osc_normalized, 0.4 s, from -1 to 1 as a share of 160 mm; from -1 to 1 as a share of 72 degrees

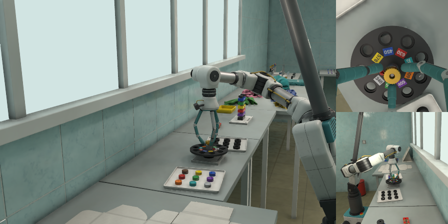R 551 -87 900, 0 0 -100, 71 -70 0, 36, tips 0 -24 200, 21 12 200, -21 12 200. Base. Camera -80 1295 1361, 51 -84 -21, -86 -51 -2

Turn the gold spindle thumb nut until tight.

[0.003, -0.004, 0.000, -0.003, 0.002, 0.372, 0.59, 0.000, 0.000, 0.000, 0.000, 0.000, 0.000, 0.000, 0.000, 0.000, 0.000, 0.000, 0.000]
